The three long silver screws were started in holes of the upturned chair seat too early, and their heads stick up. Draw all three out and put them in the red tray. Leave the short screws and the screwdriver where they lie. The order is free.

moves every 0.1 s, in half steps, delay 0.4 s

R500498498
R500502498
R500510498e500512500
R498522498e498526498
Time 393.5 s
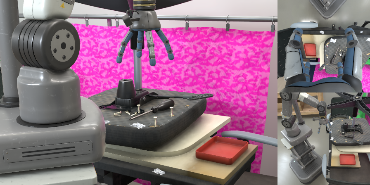C514 R503545533500600500475500597126t500427623i572500623m500572623r428500623e466461483

R498534496e498538498
R500542498e500542500
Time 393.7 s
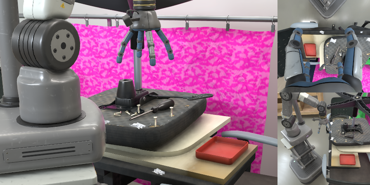C514 R504546533500600500475500597126t500427623i572500623m500572623r428500623e466461483

R500548498e502544504
R500544498e500542502
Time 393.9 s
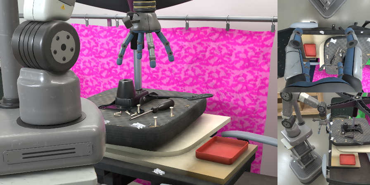C514 R503548533500600500475500597126t500427623i572500623m500572623r428500623e466463483

R500540498e500542500
R500540498e500542500
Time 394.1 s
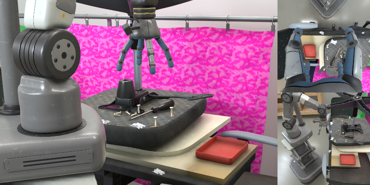C514 R503553533500600500475500597126t500427623i572500623m500572623r428500623e466468483

R498540498e500542500
R498536498e498540498
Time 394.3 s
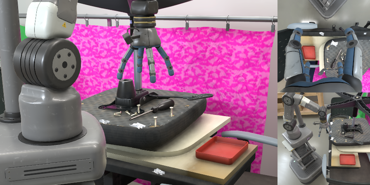C514 R503559533500600500475500597126t500427623i572500623m500572623r428500623e467473484

R500536498e500540498
R500536498e500540500
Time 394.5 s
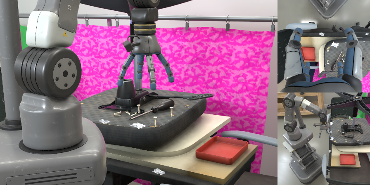C514 R504564533500600500475500597126t500427623i572500623m500572623r428500623e467478484

R500538498e500540500
R500538498e500540500
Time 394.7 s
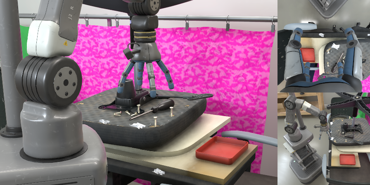C514 R503568533500600500475500597126t500427623i572500623m500572623r428500623e466482484

R500538498e500540500
R498536498e500540498
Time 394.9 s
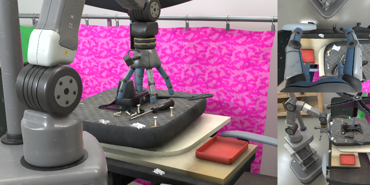C514 R503573533500600500475500597126t500427623i572500623m500572623r428500623e467486484

R498536498e498540498
R500532498e498540498
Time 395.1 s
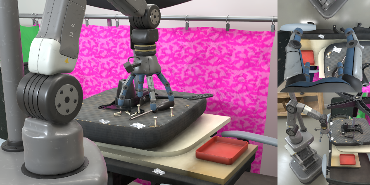C514 R503577533500600500475500597126t500427623i572500623m500572623r428500623e467491484

R500522498e498536496
R500508498
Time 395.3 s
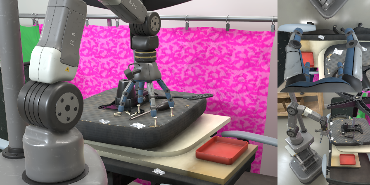C514 R503582533500600500475500597126t500427623i572500623m500572623r428500623e467495484

hold
hold
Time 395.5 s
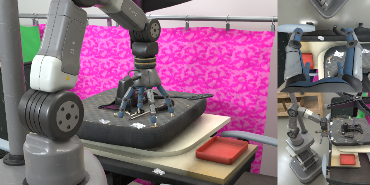C514 R503585533500600500475500597126t500427623i572500623m500572623r428500623e466500484

hold
hold
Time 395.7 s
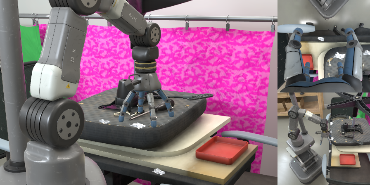C514 R503587533500600500475500597126t500427623i572500623m500572623r428500623e466503483

R496500515502504500500t500502500i498500500m500498500r502500500
R493500533504506502500t500512500i488500500m500488500r512500500
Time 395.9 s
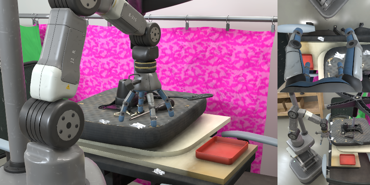C514 R503586533500600500475500597126t500427623i572500623m500572623r428500623e466502483

R493500543504508504500
R491500543504510504500t500510499i489500499m500489499r511500499
R491500543506510501500t500507499i490500499m500490499r510500499
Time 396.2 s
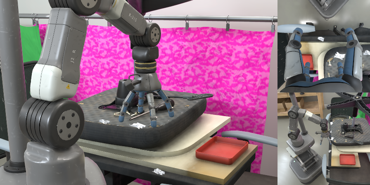C514 R503587534500600500475500597126t500427623i572500623m500572623r428500623e466502484

R491500545506508501500t500506500i489500500m500489500r511500500
R493500545506508501500t500505500i488500500m500488500r512500500
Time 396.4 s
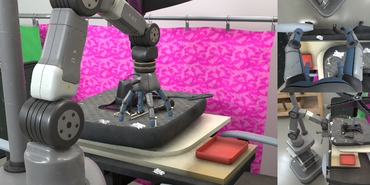C514 R503587538499600502478498598118t500434624i565500624m500565624r435500624e467503487

R493500545506508501500t500506500i488500500m500488500r512500500
R491500545506510503500t500507500i488500500m500488500r512500500
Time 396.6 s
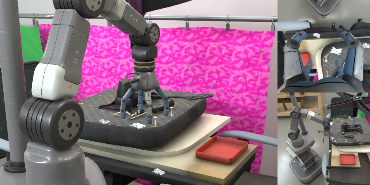C514 R501587543498600503482497598106t500440623i559500623m500559623r441500623e468504489

R491500545506510503500t500508500i488500500m500488500r512500500
R493498543506508501500t500509500i488500500m500488500r512500500
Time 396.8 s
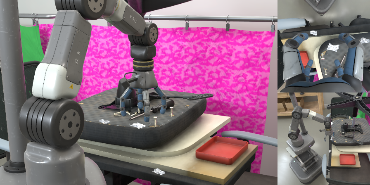C514 R501587549497600505485495599095t500444623i553500623m500553623r447500623e469506492

R491498543506508501500t500509500i488500500m500488500r512500500
R491500545504510504500t500511500i488500500m500488500r512500500
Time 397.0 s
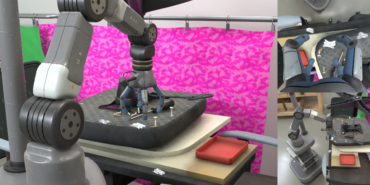C514 R500587554497600507489493599085t500447623i546500623m500546623r454500623e470507495

R493500545504510504500t500512500i495500500m500495500r505500500
R491500543506508501500t500512500i495500500m500495500r505500500
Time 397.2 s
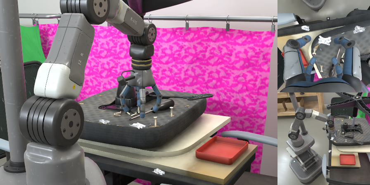C514 R499588559496599509492490599073t500452623i539500623m500539623r461500623e470509497

R491498543506508501500t500512500i496500500m500496500r504500500
R491498545506510501500t500502499i493500498m500493498r507500498
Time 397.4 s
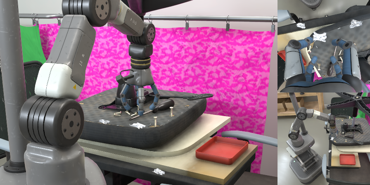C514 R498588564496599511496489599061t500458623i532500623m500532623r468500623e471511501

R491500545506510501500t500504500i498500500m500498500r502500500
R493500543506508503500t500503499i495500498m500495498r505500498
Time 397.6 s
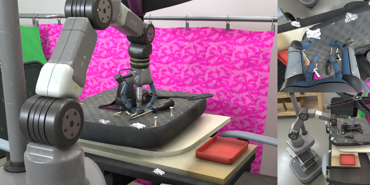C514 R497588570495599513499487599049t500465623i528500623m500528623r472500623e471513503

R493498543506508503500t500509498i490500497m500490497r510500497
R492498539504508502500t500501500i499500500m500499500r501500500
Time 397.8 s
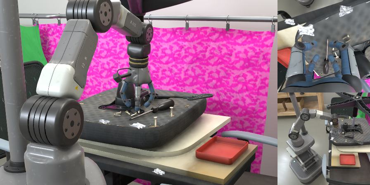C514 R496588575495599515503485599040t500472623i526500623m500526623r474500623e471515506

R493498533t500499501i504500502m500504502r496500502
R496498519502502500500
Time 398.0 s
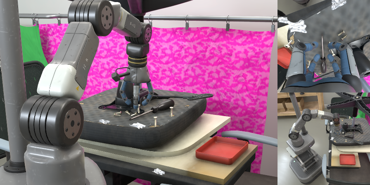C514 R495588580495598517507483598038t500473623i524500623m500524623r476500623e472518509

Rt500499501
Ri502500500m500502500r498500500
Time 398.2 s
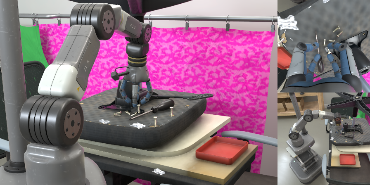C514 R494588585494598519510482598028t500477622i519500621m500519621r481500621e472521512

hold
hold
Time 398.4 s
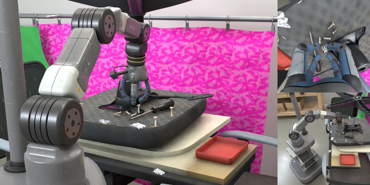C514 R494588588494598519511481598033t500476623i522500623m500522623r478500623e472523514

hold
hold
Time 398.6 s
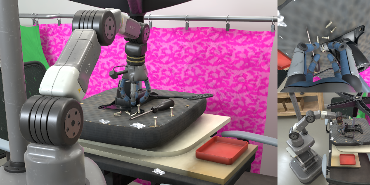C514 R494588588494598520511481598036t500475623i524500623m500524623r476500623e472522514

R498496496
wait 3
R507502509t500505500i495500500m500495500r505500500
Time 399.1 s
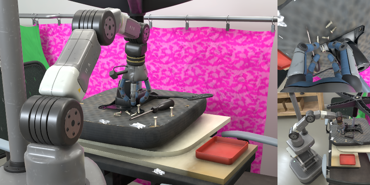C514 R494588588494598520511481597036t500475623i525500623m500525623r475500623e472522514

R516508518
R516514520t500502500i499500500m500499500r501500500
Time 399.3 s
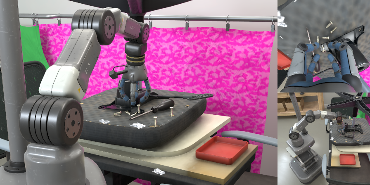C514 R493588588494598520511481597036t500475623i525500623m500525623r475500623e472522514

R512518515t500505498i493500498m500493498r507500498
R507522507t500501500i499500500m500499500r501500500
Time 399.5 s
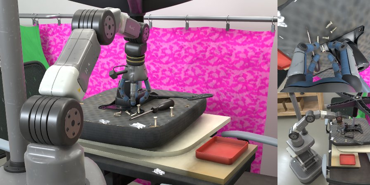C514 R494588589494598520511481597035t500476623i524500623m500524623r476500623e473523515

R502524500t500505498i494500498m500494498r506500498
R500520498t500503501i497500501m500497501r503500501
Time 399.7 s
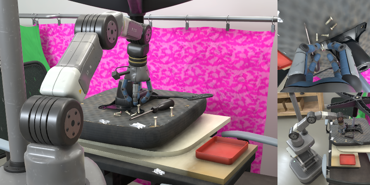C514 R496590592494598520511481598029t500479623i521500623m500521623r479500623e474527517

R498514498t500504501
R498506498t500503501i497500501m500497501r503500501
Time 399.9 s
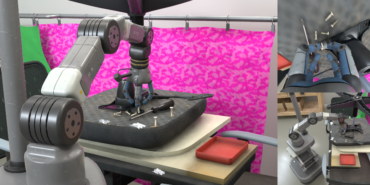C514 R497593593494598520511481598024t500481622i519500622m500519622r481500622e475529518

Rt500505500i496500500m500496500r504500500
Rt500505500i495500500m500495500r505500500
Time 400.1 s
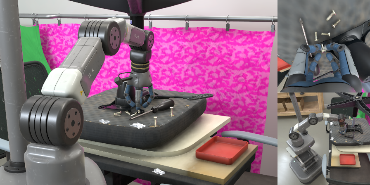C514 R497596593494598520511481598020t500483622i517500622m500517622r483500622e475530519

R500494498t500505500i495500500m500495500r505500500
R500488498t500505500i495500500m500495500r505500500
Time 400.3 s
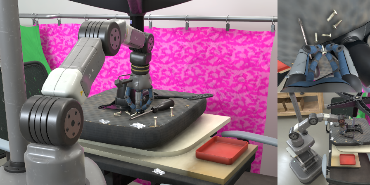C514 R497597593494598520511481597018t500485623i516500623m500516623r484500623e475530519

R500480496t500505500i495500500m500495500r505500500
R500468498t500505500i495500500m500494500r505500500
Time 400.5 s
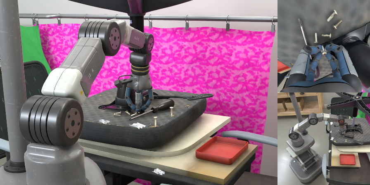C514 R497597593494598520511481597012t500488623i513500623m500514623r487500623e475530519

R500458498t500500499i494500500m500499500r506500500
R498458498t500501499i498500499m500497499r505500499
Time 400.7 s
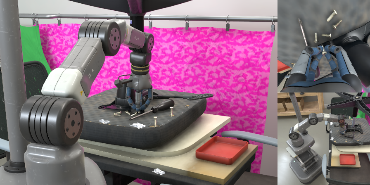C514 R497596593494598520511481598007t500491623i511500623m500511623r489500623e475530519

R498464498t500507496i492500495m500490494r508500495
R498478498t500511495i486500491m500484491r513500491
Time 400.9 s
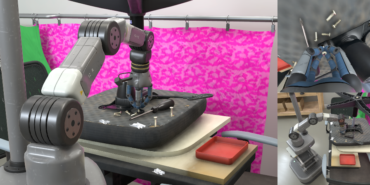C514 R497593593494598520511481597004t500492624i509500624m500510624r491500624e475529518

Rt500513493i482500488m500481488r516500488
hold
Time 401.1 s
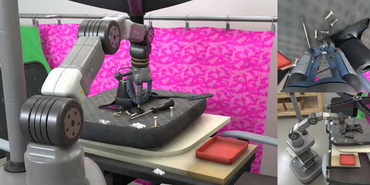C514 R497588593494598520511481597005t500492624i509500625m500510625r492500625e475529518

R500498498r515500490
R504498496t500510494
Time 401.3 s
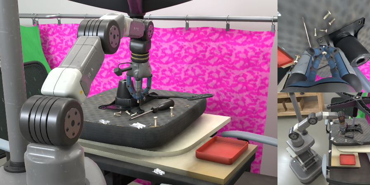C514 R497586593494598520511481597001t500494623i508500624m500509624r493500623e474528518

R519498490500500498500
R538496484502500496500
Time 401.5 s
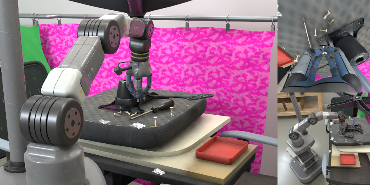C514 R497586593494598520511481598000t500495623i507500623m500509624r494500622e474528518

R560496475501500492500
R577496468501502490500
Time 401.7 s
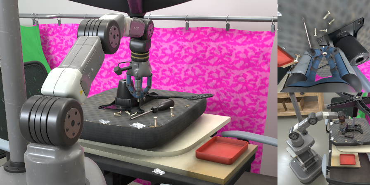C514 R497586593494598520511481598000t500495623i507500623m500509624r494500622e475528518

R587496465503502490500
R591496464503502488500
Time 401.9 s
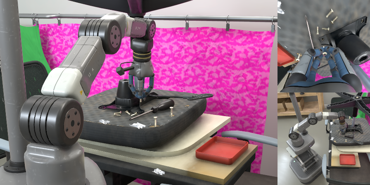C514 R501586591495598520511480597000t500495623i507500623m500509624r494500622e476528517

R593498464501500488500
R591500464501500488500
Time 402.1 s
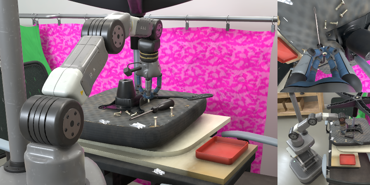C514 R510586588499598521511480597000t500495623i507500623m500509624r494500622e479528516

R590510462503502488500
R589518464503502488500
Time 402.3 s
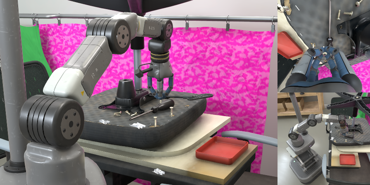C514 R520586585504598522511478597000t500495623i507500623m500509624r494500622e483528514

R585530467501502488500
R579544467501502488500i483501490r515501491
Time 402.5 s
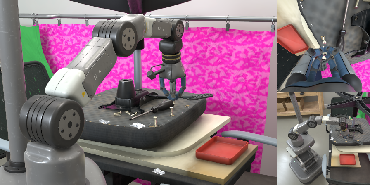C514 R531586581508597522510477597000t500495623i507500623m500509624r494500622e487530512

R571556470503500488500
R563566473503500488500
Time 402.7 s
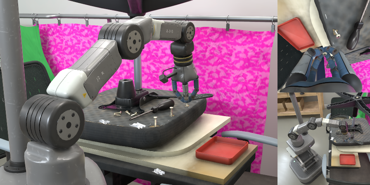C514 R541588577512597523509476597000t500495623i507500623m500509624r494500622e491532511

R554574478503502488500i484501490m501481488r515501491
R544578481503502488500i484501489r515501491
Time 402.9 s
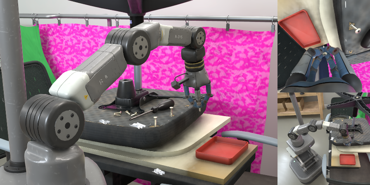C514 R550593574516596523509475597000t500495623i507500623m500509624r494500622e495536510

R533572484501502490500i484501489r515501491
R523562489501500492500i484501490m501481488r515501491
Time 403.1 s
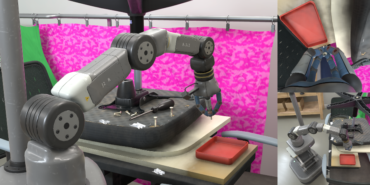C514 R558601571520595524508474596000t500495623i507500623m500509624r494500623e498539509

R515546492i484502490m501481488r515502491
R510530495i484502490m501481488r515502491
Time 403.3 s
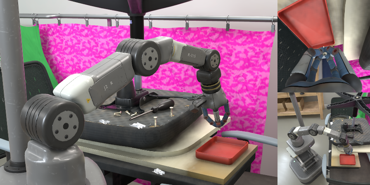C514 R563610569525594525507473596000t500495623i507500623m500509624r494500623e500543509

R504514498i484502490m501481488r515502491
Ri484502490m501481488r515502491
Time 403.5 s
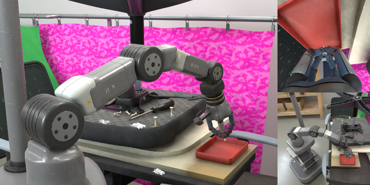C514 R566617568527593525507473596000t500495623i507500623m500509624r493500623e501546509

Ri484502490r515502491
Ri484502490r515502491
